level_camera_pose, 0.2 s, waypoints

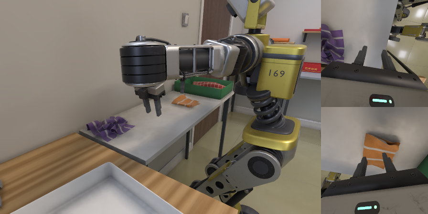R 136 327 1151, -1 100 -5, 18 5 98, 45. L -25 289 718, 15 97 19, 79 -1 -61, 42. Base. Camera 413, 0 35 94, 100 -1 0
R534582538499600495518505598045 L494572429515597519579499439042 B500500500

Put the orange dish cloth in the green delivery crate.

R534582535499600497532503595045
